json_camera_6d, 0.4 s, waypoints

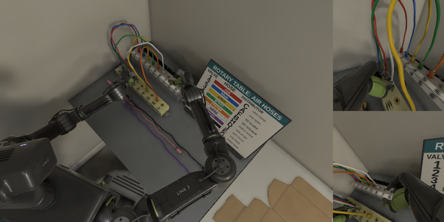R 31 -154 996, -66 -11 74, 61 -65 45, 13, tips 15 27 124, 15 66 125, 6 44 74, -10 40 66, -21 39 60. L -168 -175 1134, 51 -2 86, 57 76 -32, 1, tips 16 -35 125, 16 -57 126, 7 -45 62, -10 -44 55, -22 -42 51. Base. Camera 1034, 1 -42 -91
{"right": {"position": [0.031, -0.154, 0.996], "rotation": [-0.436, -0.754, -0.492, 0.613, -0.649, 0.450], "gripper": 0.013, "thumb": [0.015, 0.027, 0.124], "index": [0.015, 0.066, 0.125], "middle": [0.006, 0.044, 0.074], "ring": [-0.010, 0.040, 0.066], "little": [-0.021, 0.039, 0.060]}, "left": {"position": [-0.168, -0.175, 1.134], "rotation": [0.644, -0.655, -0.396, 0.569, 0.755, -0.324], "gripper": 0.001, "thumb": [0.016, -0.035, 0.125], "index": [0.016, -0.057, 0.126], "middle": [0.007, -0.045, 0.062], "ring": [-0.010, -0.044, 0.055], "little": [-0.022, -0.042, 0.051]}, "base": [0.000, 0.000, 0.000]}

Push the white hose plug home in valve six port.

{"right": {"position": [0.031, -0.154, 0.996], "rotation": [-0.435, -0.754, -0.492, 0.613, -0.649, 0.451], "gripper": 0.013, "thumb": [0.015, 0.027, 0.124], "index": [0.015, 0.066, 0.125], "middle": [0.006, 0.044, 0.074], "ring": [-0.010, 0.040, 0.066], "little": [-0.022, 0.039, 0.059]}, "left": {"position": [-0.168, -0.171, 1.140], "rotation": [0.645, -0.655, -0.394, 0.569, 0.756, -0.324], "gripper": 0.000, "thumb": [0.020, -0.073, 0.105], "index": [0.024, -0.020, 0.103], "middle": [0.007, -0.045, 0.063], "ring": [-0.010, -0.044, 0.055], "little": [-0.021, -0.042, 0.051]}, "base": [0.000, 0.000, 0.000]}
